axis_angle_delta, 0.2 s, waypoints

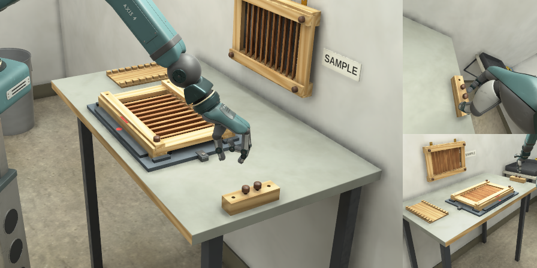R 46 -646 102, 0 1 -100, -4 -100 -1, 17, tips 15 25 125, 15 69 126, 6 44 74. Base. Camera -1109 -831 763, 87 19 -46, 23 -97 1

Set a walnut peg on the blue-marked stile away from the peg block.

position: -2.4 -3.6 -1.9; rotation: -0.22 -0.10 -0.97 2.1; gripper: 1.7; thumb: 0.0 0.1 0.0; index: 0.0 0.0 0.0; middle: 0.0 0.0 0.0
base: 0.0 0.0 0.0
